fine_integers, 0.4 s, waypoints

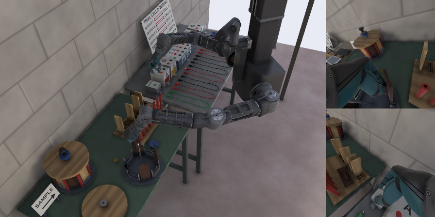R 534 -328 199, -11 34 -94, 92 -32 -22, 13, tips 15 27 125, 15 66 126, 6 43 74, -10 40 66. L 786 164 157, -11 -17 -98, -99 -10 13, 3, tips 15 -31 125, 17 -55 126, 7 -43 68, -10 -41 60. Base. Camera 815 1233 1434, -14 -69 -71, -97 25 -6
53410,-32819,19863,-23005,-15811,-1496,1281,1536,2695,12467,1533,6644,12553,649,4309,7361,-997,4023,6569,78640,16444,15732,21919,-19557,487,307,1518,-3101,12463,1678,-5467,12554,650,-4348,6757,-1027,-4148,6021,0,0,0

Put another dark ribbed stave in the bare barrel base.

53419,-32810,19897,-23003,-15811,-1498,1282,1527,2659,12462,1518,6615,12549,641,4327,7299,-1000,4038,6528,78984,16521,15381,21973,-19613,592,0,1541,-3467,12301,1722,-5140,12449,647,-4343,6761,-1027,-4146,6030,-1,-1,-1
